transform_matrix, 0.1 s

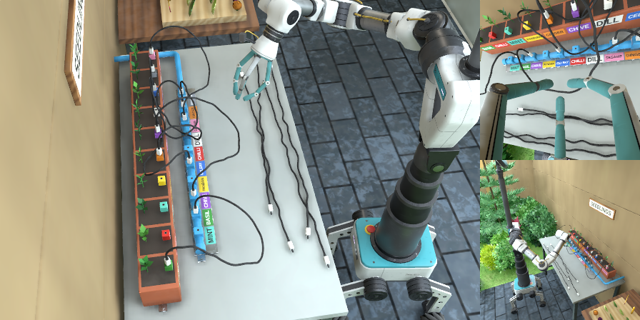R 610 -157 1050, 46 39 -80, -29 -78 -55, 27, tips 0 -19 200, 17 10 199, -17 10 200. Base. Camera 617 1095 2294, 0 -62 -78, -100 0 0
matrix: 0.839 -0.293 0.459 0.610 -0.488 -0.779 0.394 -0.157 0.242 -0.554 -0.796 1.050; gripper: 0.027; thumb: 0.000 -0.019 0.200; index: 0.017 0.010 0.199; middle: -0.017 0.010 0.200
base: 0.000 0.000 0.000

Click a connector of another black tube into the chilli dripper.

matrix: 0.829 -0.461 0.316 0.582 -0.559 -0.698 0.447 -0.085 0.015 -0.547 -0.837 1.049; thumb: 0.000 -0.020 0.200; index: 0.017 0.010 0.200; middle: -0.018 0.010 0.200
